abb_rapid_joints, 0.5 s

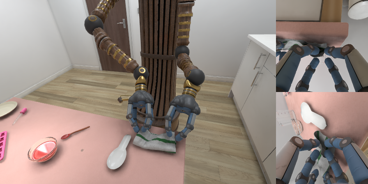R joints 0 64 -115 71 1 -49 -25, 780 235 836, 76 34 -56, -63 59 -50, 24, tips 0 -21 179, 22 0 179, 0 22 178, -23 0 178. L joints 18 1 2 97 29 -49 -72, 755 381 842, 83 -8 -56, -39 64 -66, 27, tips 0 22 179, 23 0 179, 0 -24 180, -25 0 180. Torso joints 450. Camera 1124 434 1309, -72 -41 -56, -46 89 -7
T_ROB_R: MoveAbsJ [-0.1,63.7,-114.6,70.5,0.6,-48.6,-25.3], vmax, fine, tool0;
T_ROB_R: g_MoveTo 24.1;
T_ROB_R: Set_thumb [0.0,-21.5,178.7];
T_ROB_R: Set_index [21.8,0.1,178.9];
T_ROB_R: Set_middle [-0.2,22.2,177.9];
T_ROB_R: Set_ring [-22.6,-0.3,178.3];
T_ROB_L: MoveAbsJ [18.3,1.4,2.0,97.2,28.8,-49.0,-72.0], vmax, fine, tool0;
T_ROB_L: g_MoveTo 26.8;
T_ROB_L: Set_thumb [0.0,22.3,178.9];
T_ROB_L: Set_index [23.2,-0.1,179.3];
T_ROB_L: Set_middle [0.0,-24.1,179.8];
T_ROB_L: Set_ring [-24.6,-0.2,180.4];
Set_torso [450.2];

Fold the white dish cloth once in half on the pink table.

T_ROB_R: g_MoveTo 24.5;
T_ROB_R: Set_thumb [0.0,-21.4,178.6];
T_ROB_R: Set_index [22.4,0.2,179.0];
T_ROB_R: Set_middle [-0.6,23.0,178.6];
T_ROB_R: Set_ring [-22.3,-0.3,178.3];
T_ROB_L: g_MoveTo 24.8;
T_ROB_L: Set_thumb [0.0,23.1,179.3];
T_ROB_L: Set_index [22.8,0.2,178.8];
T_ROB_L: Set_middle [-0.2,-22.1,179.3];
T_ROB_L: Set_ring [-21.6,-0.2,178.4];
